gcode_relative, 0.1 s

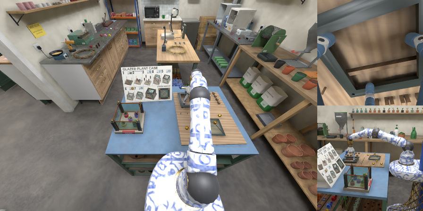R 681 -116 936, -1 0 -100, 72 -69 -1, 121, tips 0 -67 147, 58 33 147, -63 36 146. Base. Head 0 49. Camera 18 151 1605, 66 0 -75, 0 -100 0

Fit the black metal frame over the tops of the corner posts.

G91 G1 X0.0 Y-0.1 Z-2.6 A0.0 B0.0 C0.0 S107.9
M100 (thumb) 0.0 3.5 0.5
M100 (index) -5.0 -3.0 0.5
M100 (middle) 5.8 -3.7 1.3
